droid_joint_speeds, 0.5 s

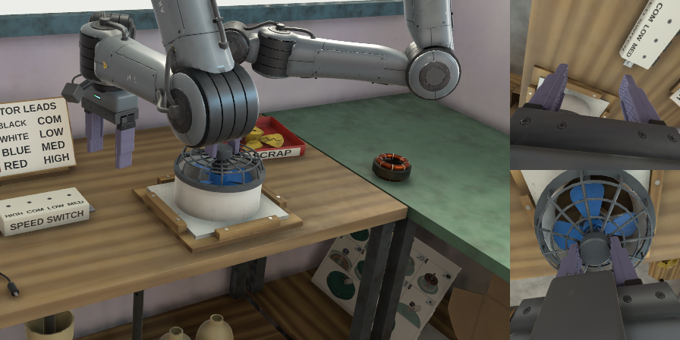R joints -14 18 -51 118 2 -95 51, 200 -38 136, 0 0 -100, 0 -100 0, 40. L joints -40 -4 1 133 -35 -93 -46, 199 199 166, 0 -1 -100, 97 23 0, 70. Torso joints 624. Base. Camera -850 676 696, 72 -55 -43, -56 -82 11

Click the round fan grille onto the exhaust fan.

[0.00, -0.01, 0.00, -0.09, 0.00, 0.08, 0.00, 0.67, 0.00, -0.01, 0.01, 0.01, 0.00, -0.01, -0.01, 0.26, -0.002, 0.000, 0.000, 0.000]
